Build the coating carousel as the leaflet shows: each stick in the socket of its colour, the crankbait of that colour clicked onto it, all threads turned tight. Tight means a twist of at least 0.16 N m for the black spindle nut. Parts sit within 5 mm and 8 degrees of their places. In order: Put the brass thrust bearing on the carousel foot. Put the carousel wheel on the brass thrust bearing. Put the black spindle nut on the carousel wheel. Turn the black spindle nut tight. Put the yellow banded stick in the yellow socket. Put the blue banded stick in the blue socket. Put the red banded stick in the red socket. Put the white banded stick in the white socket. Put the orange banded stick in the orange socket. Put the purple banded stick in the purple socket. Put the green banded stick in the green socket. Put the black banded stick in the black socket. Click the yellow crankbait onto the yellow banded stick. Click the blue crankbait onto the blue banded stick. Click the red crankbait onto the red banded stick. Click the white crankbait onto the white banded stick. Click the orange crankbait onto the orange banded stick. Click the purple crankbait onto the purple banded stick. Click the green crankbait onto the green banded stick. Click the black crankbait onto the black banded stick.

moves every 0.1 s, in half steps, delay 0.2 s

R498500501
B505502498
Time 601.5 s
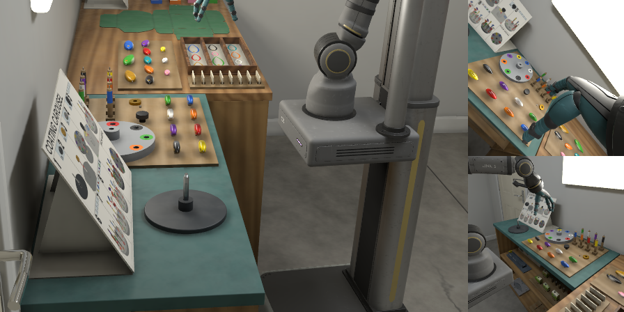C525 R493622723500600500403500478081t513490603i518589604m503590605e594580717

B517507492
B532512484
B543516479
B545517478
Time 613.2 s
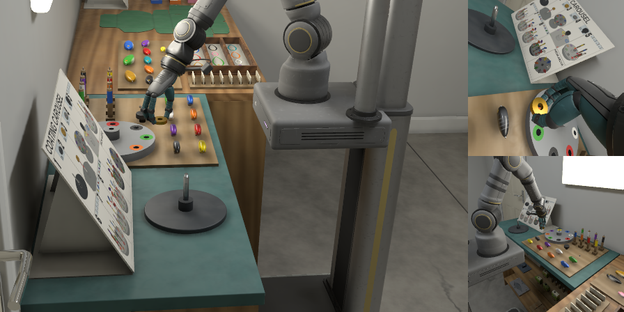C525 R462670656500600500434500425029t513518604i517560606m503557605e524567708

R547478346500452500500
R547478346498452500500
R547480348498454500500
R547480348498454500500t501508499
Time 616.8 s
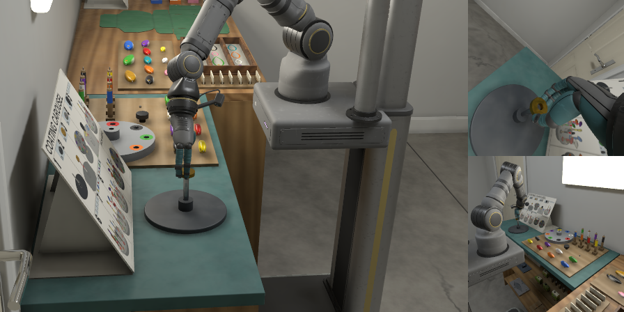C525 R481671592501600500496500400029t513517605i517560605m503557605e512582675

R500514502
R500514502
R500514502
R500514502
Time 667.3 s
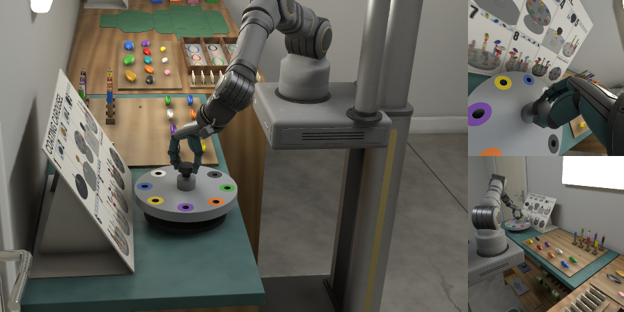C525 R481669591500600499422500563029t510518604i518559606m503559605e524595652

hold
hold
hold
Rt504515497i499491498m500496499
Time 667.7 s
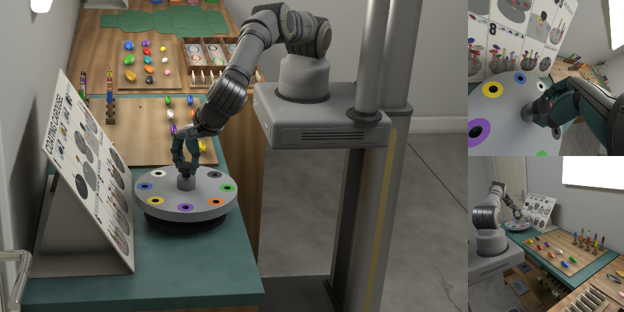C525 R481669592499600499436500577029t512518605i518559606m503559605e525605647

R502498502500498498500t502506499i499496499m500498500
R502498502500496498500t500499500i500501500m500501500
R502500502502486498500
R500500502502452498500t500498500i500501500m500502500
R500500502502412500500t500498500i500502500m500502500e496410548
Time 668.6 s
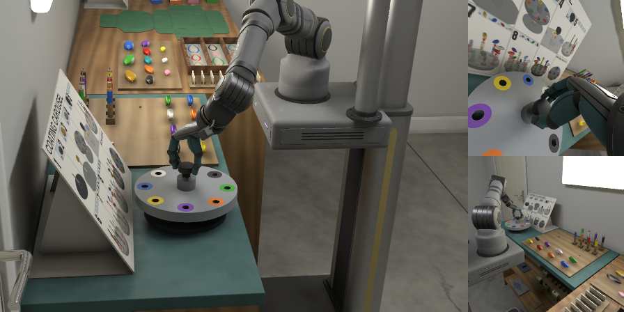C525 R481669591499600500414499550036t512514605i518563606m503563605e524594652

R505500503502356500500
R505500503502356500500t500501500
R503500505500360498500
R503502505500362498500e421504586
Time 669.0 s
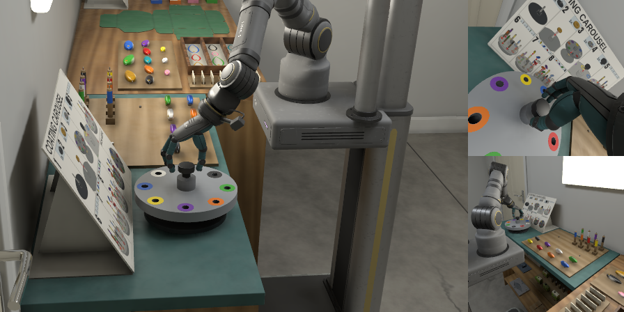C525 R481669591499600500405499469043t513511605i518567606m503567605e523579668

R502502502500366498500
R498498502498368500500
R492490498496368499500
R488484498492364498500
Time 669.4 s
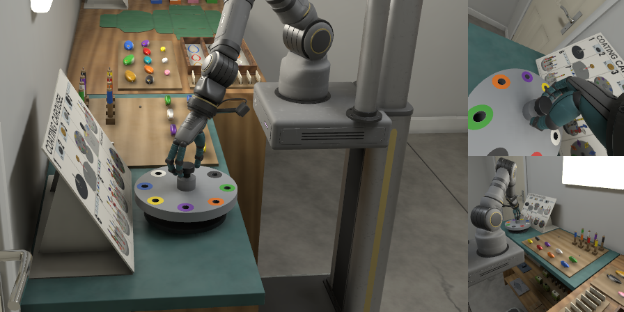C525 R483670592500600503450503414043t513512605i518567606m503567605e509582680

R488482500493360496500
R489486504495358495500
R491494504497356495500
R497500505497354495500
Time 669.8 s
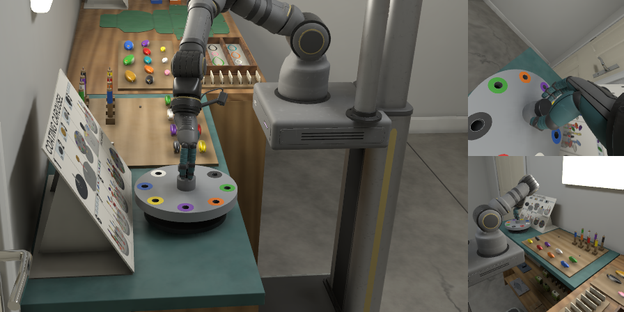C525 R482669591497600502519503402043t513512605i518567606m503567605e491606690

R501502504499372494500
R505504505499402494500
R505502505501438496500
hold
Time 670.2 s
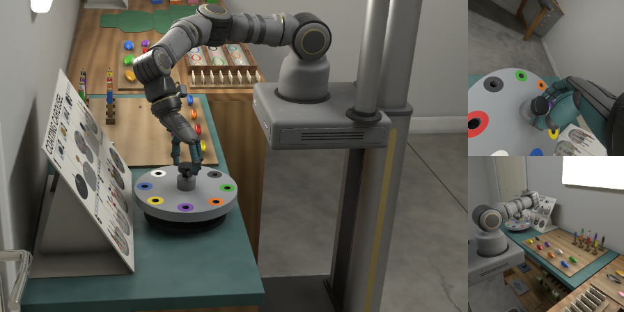C525 R481668591498600500579501438043t513512605i518567606m503567605e493619674

R503500505
Rt500501500i500499500m500499500
Rt500505500i500494500m500495500
hold
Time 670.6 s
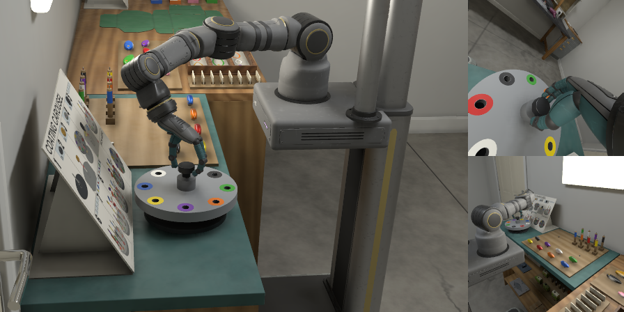C525 R482669592499600499589500455042t513512605i518567606m503567605e496621669

Rt500505500i500494500m500495500
Rt500505500i500493500m500495500
Rt500500499i500493500m500495500
Ri499498499m500495500
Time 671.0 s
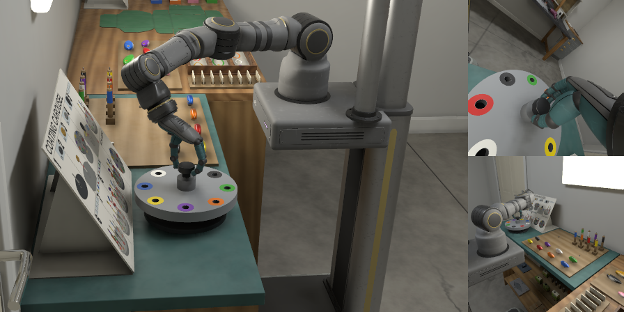C525 R482669592499600500589500455033t513516605i518561606m503561605e496621669

Rt500505499i499495498m500499499
Rt501513498i499492498m500498499
Rt501518496i500487497m501497498
Rt501518496m501495498
R498498502500526500500i499486496e481500535
R498498502500566500500
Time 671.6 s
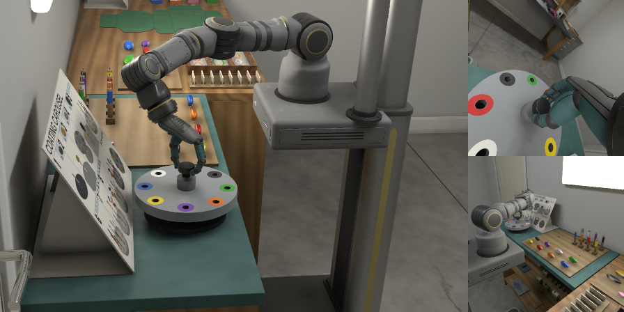C525 R482669592499600500589500455029t513518604i518559606m503559605e496621669

R498498502498606500500
R498498502498632500500
R500498502496644499500
R499498504496648499500e523364568
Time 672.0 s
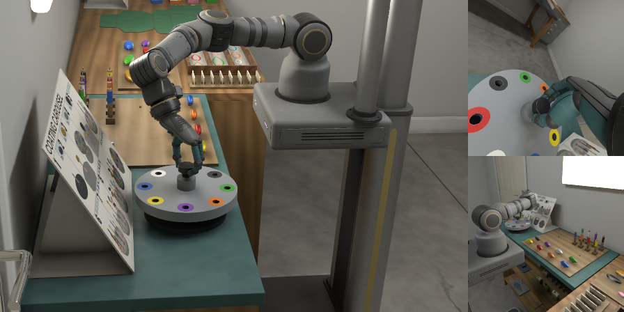C525 R482669591498600501563502422029t513518604i518559606m504559605e490616683

R501500504496648499500
R501502504496642497500
R501502506494636499500
R499500506494634499500
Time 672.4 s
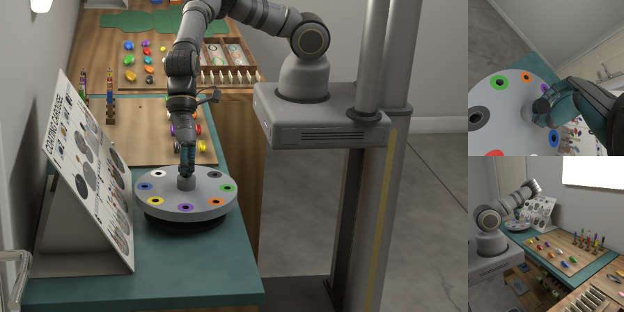C525 R482669591498600502491502400029t511517604i518559605m504559605e496594688

R497496505494636501500t505517496i500488497e645420399
R495494505494642501500t507516497i500487497m500493499
R495494505495648503500
R497496504497650504500
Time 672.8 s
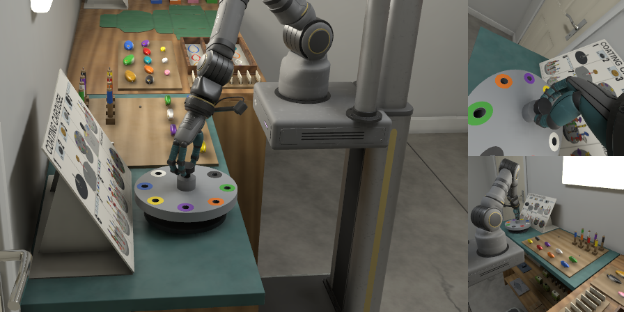C525 R482669592501600501429502430029t510519604i519560605m504561605e518578674

R500496502499652504500
R502498502500652502500
R502498502502652502500
R504498503502648500500
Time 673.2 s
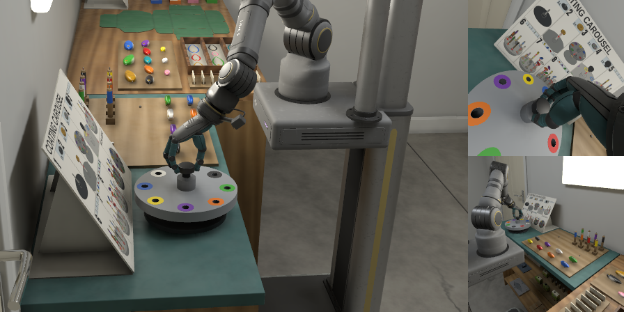C525 R481669592501600499400500491029t513517605i519558605m503558605e523581665

R504498503502640500500
R504498503502606500500
R505498503502566500500
hold
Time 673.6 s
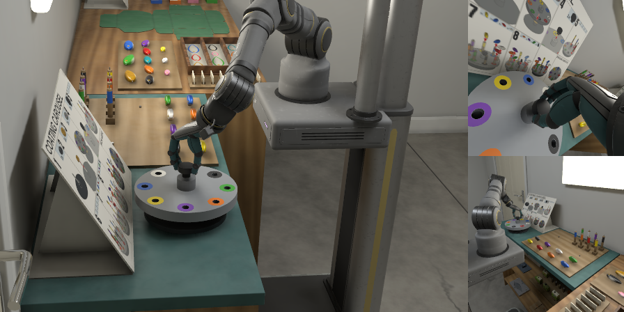C525 R481669592499600499427500568029t511517605i519558605m503558605e525600649

hold
R504498503500504498500
hold
hold
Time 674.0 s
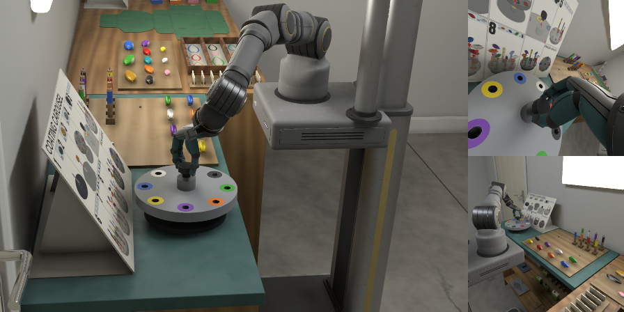C525 R481669592499600500436500577029t512517605i519558606m503558605e525605647

Rt503515496i499489497m500496498
R502498500500498500500t501506499i499495499m500498499
R502498500500494500500t500499500i500501500m500501500
R502498502500486500500m500501500
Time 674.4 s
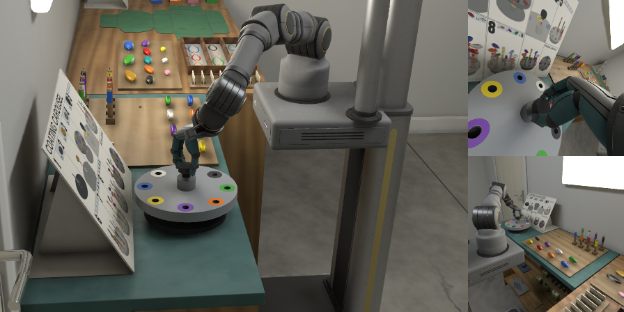C525 R482669592500600500436500577029t513517604i519559606m503559605e525605646

R500498502500452500500t500498500i500501500m500501500e496444528
R500498502500414500500t500497500i500501500m500502500
R500498502500380500500t500495500i500504500m500505500
R502498502500364500500t500495500i500506499m500507500
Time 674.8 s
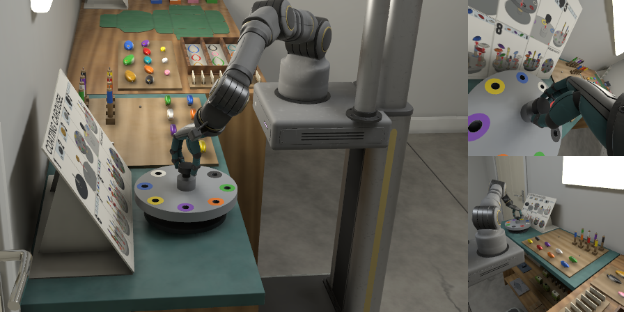C525 R481669592500600500423500564033t513515605i519562606m503561605e525599649

R501498504500358500500t499498500i499505500m500505500
R503498505500356500500
R503500505500356500500i499500500e483436584
R503500505500356500500
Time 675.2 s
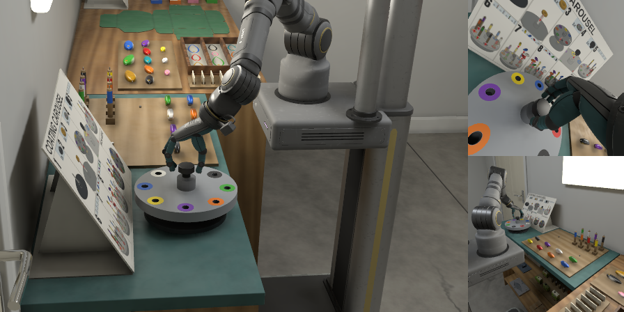C525 R481669591500600500400500497043t513512605i518567606m503567605e525583661

R503500505500360500500
R503502505500364500500
R500502502500366500500
R498500502498368500500
